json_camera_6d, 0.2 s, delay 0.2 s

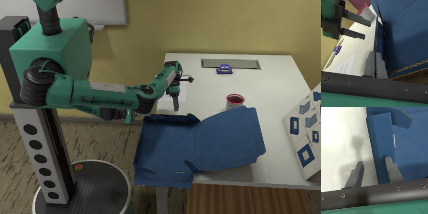R 84 4 1609, 12 97 23, -11 24 -96, 46. L -63 35 1589, 96 5 26, -5 100 -2, 2. Base. Camera 1030, -2 -81 -59
{"right": {"position": [0.084, 0.004, 1.609], "rotation": [0.987, -0.092, -0.134, -0.109, 0.241, -0.965], "gripper": 0.046}, "left": {"position": [-0.063, 0.035, 1.589], "rotation": [0.263, -0.005, -0.965, -0.050, 0.999, -0.019], "gripper": 0.002}, "base": [0.000, 0.000, 0.000]}

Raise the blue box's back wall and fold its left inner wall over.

{"right": {"position": [0.099, 0.015, 1.528], "rotation": [0.994, -0.042, -0.102, -0.074, 0.431, -0.899], "gripper": 0.050}, "left": {"position": [-0.063, 0.037, 1.589], "rotation": [0.264, -0.004, -0.964, -0.057, 0.998, -0.020], "gripper": 0.000}, "base": [0.000, 0.000, 0.000]}
